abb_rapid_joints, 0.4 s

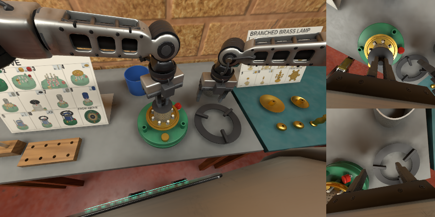R joints 91 65 -109 114 -98 73 67, 385 -284 112, 0 0 -100, -29 -96 0, 81. L joints 96 0 -101 93 95 -79 103, 364 -77 180, 1 0 -100, 22 -98 0, 15. Torso joints 439. Base. Head -14 55. Camera 109 -17 521, 55 -14 -82, -24 -97 0
T_ROB_R: MoveAbsJ [90.9,64.6,-109.5,114.0,-97.5,72.8,67.2], vmax, fine, tool0;
T_ROB_R: g_MoveTo 81.5;
T_ROB_L: MoveAbsJ [96.4,0.5,-101.0,92.6,95.4,-79.1,103.4], vmax, fine, tool0;
T_ROB_L: g_MoveTo 14.6;
Set_torso [439.0];
Set_base [0.0,0.0,0.0];
Set_head [-13.9,55.4];

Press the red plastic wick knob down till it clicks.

T_ROB_L: MoveAbsJ [96.3,0.5,-101.1,92.7,95.3,-79.0,103.5], vmax, fine, tool0;
T_ROB_L: g_MoveTo 25.7;
Set_base [-0.1,0.0,0.0];
